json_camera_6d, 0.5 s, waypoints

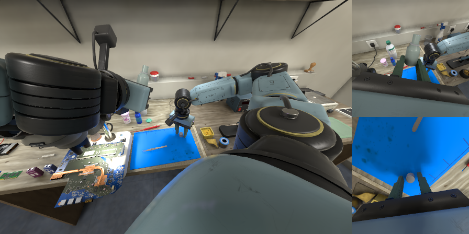R 28 86 620, 0 77 63, -86 -32 39, 36. L -99 -78 329, 12 -26 96, 95 32 -3, 29. Camera 483, 0 -77 -64
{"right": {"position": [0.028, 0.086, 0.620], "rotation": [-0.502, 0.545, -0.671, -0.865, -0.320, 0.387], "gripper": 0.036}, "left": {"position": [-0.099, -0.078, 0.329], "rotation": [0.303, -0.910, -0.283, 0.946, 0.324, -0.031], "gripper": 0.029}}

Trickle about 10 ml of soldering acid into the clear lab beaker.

{"right": {"position": [0.017, 0.049, 0.575], "rotation": [-0.535, 0.447, -0.717, -0.842, -0.353, 0.408], "gripper": 0.047}, "left": {"position": [-0.099, -0.078, 0.328], "rotation": [0.303, -0.909, -0.285, 0.946, 0.324, -0.030], "gripper": 0.000}}
